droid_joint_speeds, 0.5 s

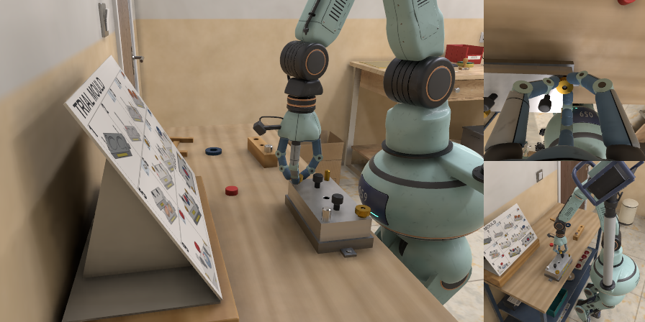R joints -15 7 137 -5 28 137, 290 83 77, 0 0 -100, -47 -89 0, 19, tips 0 -17 146, 18 2 145, -11 14 145. Torso joints 270. Base. Camera 562 871 428, -17 -92 -36, -98 18 0

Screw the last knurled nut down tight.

[0.00, 0.00, 0.01, 0.00, 0.00, 0.14, 0.89, 0.000, 0.000, 0.000, -0.002, 0.007, -0.001, -0.003, -0.006, -0.002, 0.000, 0.000, 0.000, 0.000]
